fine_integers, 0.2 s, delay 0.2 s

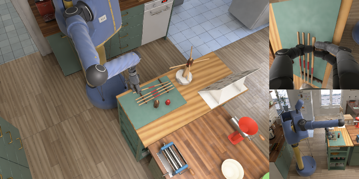R 614 -212 963, 35 -15 -93, -85 37 -38, 2, tips 0 -15 159, 15 10 161, -15 9 159. Base. Camera 1073 -910 2419, -29 42 -86, 80 60 3
61392,-21248,96330,-15839,24191,-4719,164,0,-1454,15918,1517,1026,16070,-1517,895,15910,0,0,0

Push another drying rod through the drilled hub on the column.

60849,-20955,97458,-15857,24235,-4751,0,0,-580,15467,1517,152,15630,-1517,435,15704,-15,-1,-1
